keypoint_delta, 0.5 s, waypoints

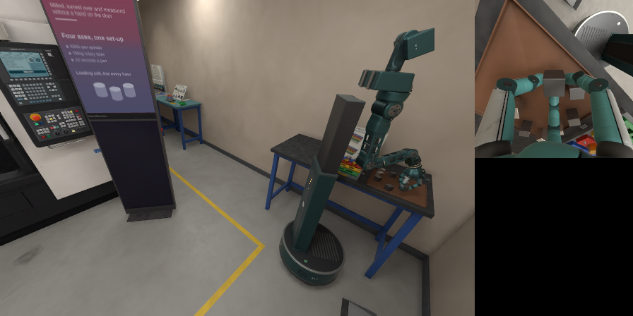R 1166 704 909, 0 100 -1, -84 1 54, 30, tips 0 -25 152, 23 13 152, -17 10 150. Base. Camera 775, 2 50 87, 100 -4 0

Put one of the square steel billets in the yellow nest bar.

R438468589490500518507499484t500523489i473483482m520489488 B500500500
